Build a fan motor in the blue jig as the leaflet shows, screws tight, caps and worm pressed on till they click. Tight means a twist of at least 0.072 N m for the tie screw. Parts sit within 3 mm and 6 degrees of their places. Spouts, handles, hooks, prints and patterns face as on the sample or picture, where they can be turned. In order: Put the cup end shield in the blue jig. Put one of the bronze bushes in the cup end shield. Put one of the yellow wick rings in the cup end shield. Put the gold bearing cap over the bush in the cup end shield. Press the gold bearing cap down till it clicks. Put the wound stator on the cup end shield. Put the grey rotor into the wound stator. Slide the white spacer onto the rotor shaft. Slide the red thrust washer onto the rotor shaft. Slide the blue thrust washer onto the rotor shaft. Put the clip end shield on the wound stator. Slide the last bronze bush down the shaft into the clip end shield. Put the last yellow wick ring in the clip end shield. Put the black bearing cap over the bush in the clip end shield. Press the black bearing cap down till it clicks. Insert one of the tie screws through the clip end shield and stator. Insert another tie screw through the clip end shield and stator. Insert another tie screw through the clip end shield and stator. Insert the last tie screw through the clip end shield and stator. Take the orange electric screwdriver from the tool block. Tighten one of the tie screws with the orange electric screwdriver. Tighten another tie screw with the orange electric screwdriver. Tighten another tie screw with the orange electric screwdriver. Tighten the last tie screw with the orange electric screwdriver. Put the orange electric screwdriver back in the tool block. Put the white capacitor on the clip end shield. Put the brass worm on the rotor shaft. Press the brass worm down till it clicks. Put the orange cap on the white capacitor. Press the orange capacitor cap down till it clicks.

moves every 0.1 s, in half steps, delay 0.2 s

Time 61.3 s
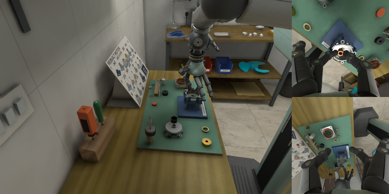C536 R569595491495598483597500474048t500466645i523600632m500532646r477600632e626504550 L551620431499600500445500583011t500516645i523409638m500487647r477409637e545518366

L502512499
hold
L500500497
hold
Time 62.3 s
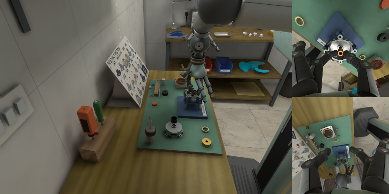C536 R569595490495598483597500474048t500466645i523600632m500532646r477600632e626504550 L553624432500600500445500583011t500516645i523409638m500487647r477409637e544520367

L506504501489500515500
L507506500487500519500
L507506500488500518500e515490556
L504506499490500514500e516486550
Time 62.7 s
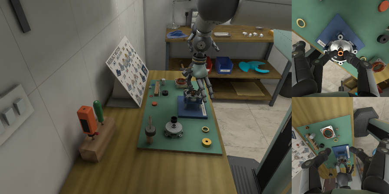C536 R569595490495598483597500474048t500466645i523600632m500532646r477600632e626504550 L553625433491599493445500583011t500516645i523409638m500487647r477409637e546520377

L502504496494500509500e513488535
L502504496e507488517
L502504496e503492505
L503502498
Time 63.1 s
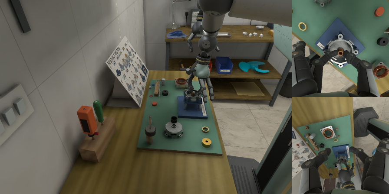C536 R569595490495598483597500474048t500466645i523600632m500532646r477600632e625504550 L554626433482598487445501583011t500516645i523409638m500487647r477409637e549516384

L504500499
L504502499
L503502500
L502500499502500499500
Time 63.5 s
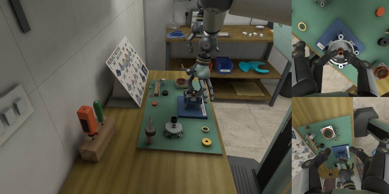C536 R568595490495598483597500474048t500466645i523600632m500532646r477600632e626504550 L554627433482598487445501583011t500516645i523409638m500487647r477409637e549516385

L499500496506500491500
L497500495511500485500
L495498493513500481500
L495498493513500481500
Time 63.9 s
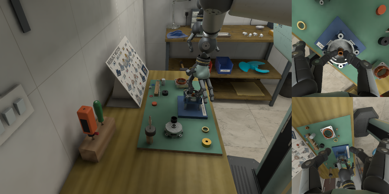C536 R569595491495598483597500474048t500466645i523600632m500532646r477600632e626504550 L554628433486599490445501583011t500516645i523409638m500487647r477409637e547517380

L498500497509500489500
hold
hold
L503498498
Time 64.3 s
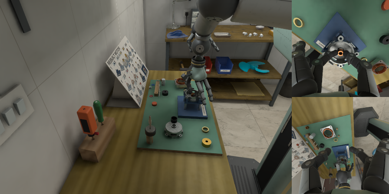C536 R568595490495598483597500474048t500466645i523600632m500532646r477600632e626504550 L553628432497600498445500583011t500516645i523409638m500487647r477409637e545519372

hold
hold
hold
hold
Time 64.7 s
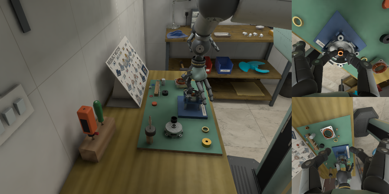C536 R569595490495598483597500474048t500466645i523600632m500532646r477600632e626504550 L553628433497600498445500583011t500516645i523409638m500487647r477409637e545519372

hold
Lt500497499m500504499
Lt500499500m500501500
Lt500501500m500499500
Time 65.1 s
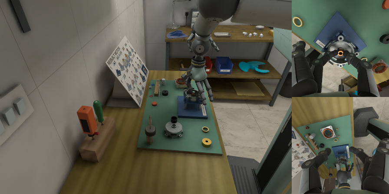C536 R569595490495598483597500474048t500466645i523600632m500532646r477600632e626504550 L553628433497600498445500583011t500516645i523409638m500487647r477409637e545519372

hold
Lt500501500
Lt500501500m500499500
Lt500504500m500496500
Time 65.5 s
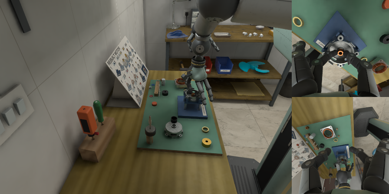C536 R569595490495598483597500474048t500466645i523600632m500532646r477600632e626504550 L553628433497600498445500583014t500517645i523409638m500486647r477409637e545519372

hold
Lt500502500m500495500
hold
L500498497m500495500
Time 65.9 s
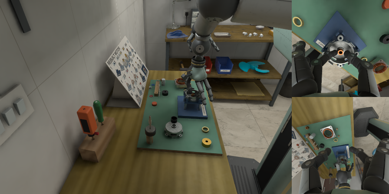C536 R569595490495598483597500474048t500466645i523600632m500532646r477600632e626504550 L553628433497600498445500583018t500520645i523409638m500484646r477409637e545519372

L500492497
L502484496
L503472498500500500500i500499499r500499499
L502464499i500493496m500501501r500494496
L500470497i500491494m500502500r500492495
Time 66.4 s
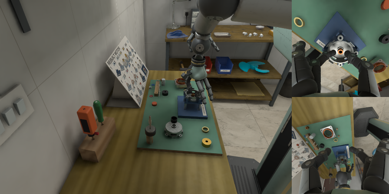C536 R568595490495598483597500474048t500466645i523600632m500532646r477600632e626504550 L553625432497600498445500583022t500520645i523409638m500480646r477409637e546516371

L500480497i500491493r500493495
L502490499i500495495r500495496
Lr500497497
Li500496496r500497498
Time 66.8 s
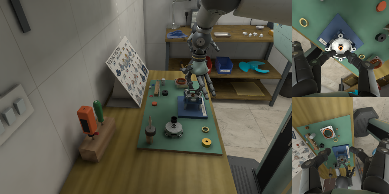C536 R569595490495598483597500474048t500466645i523600632m500532646r477600632e626504550 L553620433497600498445500583021t500520645i523401632m500481647r477401632e546514370

Li500496496r500496496
hold
hold
L504486492t500503500m500497500
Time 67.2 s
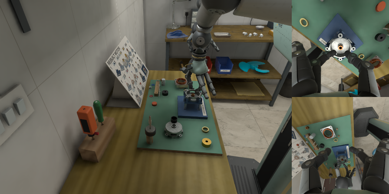C536 R569595490495598483597500474048t500466645i523600632m500532646r477600632e626504550 L553620433497600498445500583021t500520645i523402633m500482647r477400631e546514370

L506476481t500507500i500496496m500493500
L508482453t500510500m500490500
L512496423499500498500
L515514404500500497500
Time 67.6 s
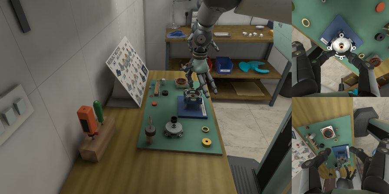C536 R569595491495598483597500474048t500466645i523600632m500532646r477600632e626504550 L554617430497600498445500583028t500523645i523403634m500478647r477398629e546511365

L518532397500500497500i500496497e497514416
L519548399499500496500
L518556404
L517558417500500497500i500496496
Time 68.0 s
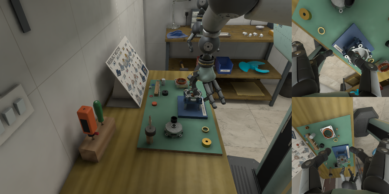C536 R568595490495598483597500474048t500466645i523600632m500532646r477600632e626504550 L557622409499600498445501584041t500530645i523402633m500472647r477398629e545514347

L513556435
L508550455i500496497
L506540474
L504530488
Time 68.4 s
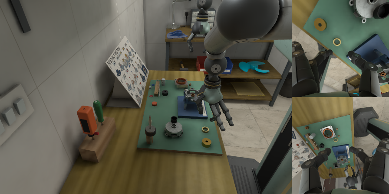C536 R569595490495598483597500474048t500466645i523600632m500532646r477600632e626504550 L560635393501600498445502584041t500530645i523401632m500471647r477398629e547523335

L502518499i500499499
L502508499
hold
hold
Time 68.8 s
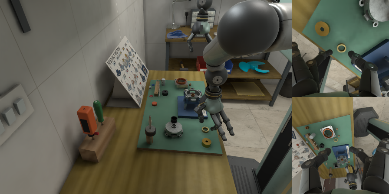C536 R568595490495598483597500474048t500466645i523600632m500532646r477600632e626504550 L560641391501600498445502584041t500530645i523397629m500471647r477398629e546527334

hold
L502500499
hold
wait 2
L501506502
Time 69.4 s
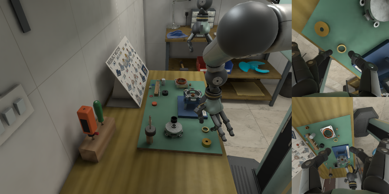C536 R568595490495598483597500474048t500466645i523600632m500532646r477600632e626504550 L560641391500600498445502584041t500530645i523398629m500471647r477398629e546527334

L501516502
L500524500
L500526500
L502520499e502528496
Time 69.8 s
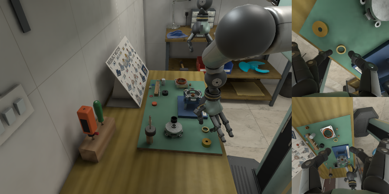C536 R569595490495598483597500474048t500466645i523600632m500532646r477600632e626504550 L560644391501600497445503584041t500530645i523398629m500471647r477398629e546529335

L502512499e502526489
Le501512494
Lt500501500
hold
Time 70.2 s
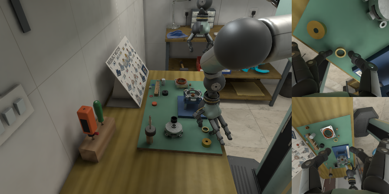C536 R569595490495598483597500474048t500466645i523600632m500532646r477600632e626503550 L560647391500600498445502584041t500530645i523398629m500471647r477398629e546533334

Lt500501500
hold
Lt500502500
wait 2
L502500499t500497500m500503500
Lt500496500m500505500
hold
Lt500495500m500505500
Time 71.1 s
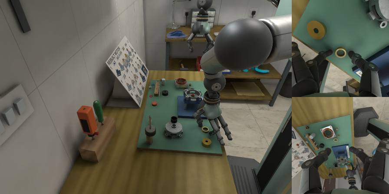C536 R569595490495598483597500474048t500466645i523600632m500532646r477600632e625503550 L560647391500600498445502584039t500530645i523398629m500472647r477398629e546533334

Lm500505500
Lt500495500m500505500
Lt500495500m500505500
Lt500495500m500505500
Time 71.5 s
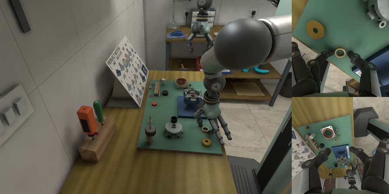C536 R569595490495598483597500474048t500466645i523600632m500532646r477600632e626503550 L560647391500600498445502584031t500527645i523398629m500478647r477398629e546533334

Lt500495500m500505500
Lt500497499i500502501m500503499r500501502
Li500504503r500503503
Li500505504r500504503
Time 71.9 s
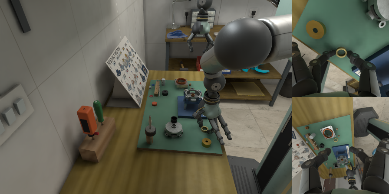C536 R569595490495598483597500474048t500466645i523600632m500532646r477600632e626503550 L560647392500600498445502584026t500526645i523398629m500481647r477398629e546533334

Lr500505504
hold
Lt500496499i500503502m500503499r500503503
L502494496
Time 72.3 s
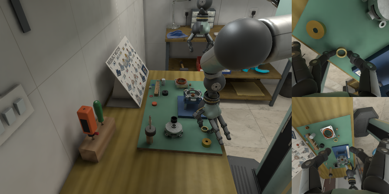C536 R569595490495598483597500474048t500466645i523600632m500532646r477600632e626504550 L560647391500600498445502584027t500526645i523403633m500482647r477403633e546533334

L503482498
L502460506r500501500
L500436517r500499499
L497420537
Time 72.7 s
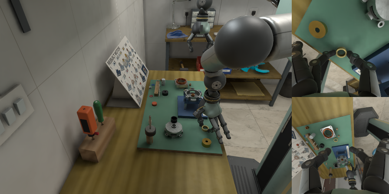C536 R568595490495598483597500474048t500466645i523600632m500532646r477600632e626504550 L560643392500600498445502584026t500525645i523405635m500481647r477405635e546531334

L492414565m500504499r500501500
L488420587
L485432604
L484454606e496472596
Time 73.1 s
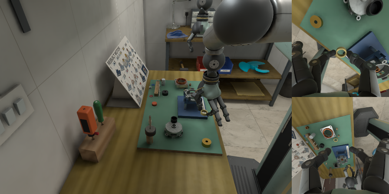C536 R569595490495598483597500474048t500466645i523600632m500532646r477600632e625503550 L558625405500600498445502584026t500525645i523405635m500481647r477406635e545520344

L484472606501500502500e501482599
L488494587
L492516557
L496526530
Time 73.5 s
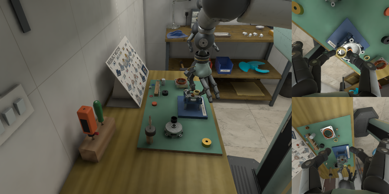C536 R569595491495598483597500474048t500466645i523600632m500532646r477600632e626504550 L554619428500600498445502583026t500525645i523405635m500481647r477406635e545516364

L500524510
L500516500
L502506496
hold
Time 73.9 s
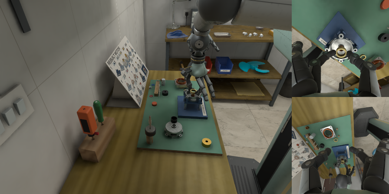C536 R568595490495598483597500474048t500466645i523600632m500532646r477600632e626504550 L553624432500600498445502583026t500525645i523405635m500481647r477406635e545520369

hold
hold
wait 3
L502504499
L502510499499500498500
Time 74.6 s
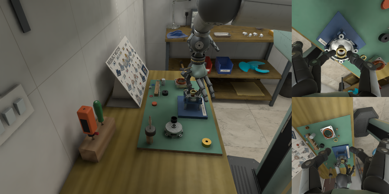C536 R569595490495598483597500474048t500466645i523600632m500532646r477600632e626504550 L553624432500600498445502583026t500525645i523405635m500481647r477406635e545520368

L500510497
L500506497
hold
hold
